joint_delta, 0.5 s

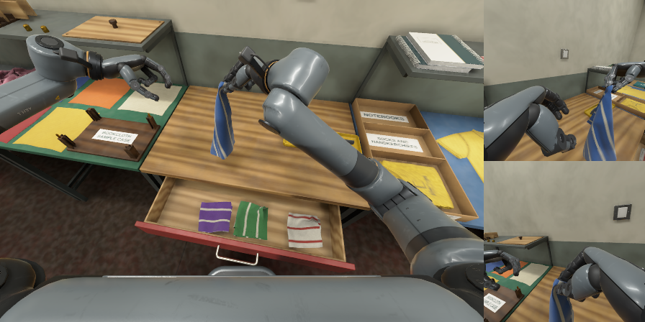R joints 37 33 -36 129 22 -72 88, 553 36 1130, 21 69 -69, 98 -11 18, 0, tips 15 40 124, 24 54 126, 6 51 125, -14 43 56. L joints 48 81 -53 82 -27 55 145, 589 231 1096, -20 -66 -73, -85 49 -21, 39, tips 16 -19 123, 26 -75 124, 6 -74 124, -13 -40 67. Torso joints 662. Base. Head 0 55. Camera 122 0 1406, 57 0 -82, 0 -100 0

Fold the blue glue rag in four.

R517545556468720572330501t504524490i499486495m500489494r500500500 L500500500500500500500501t500500500i500501500r500500500 B500500500
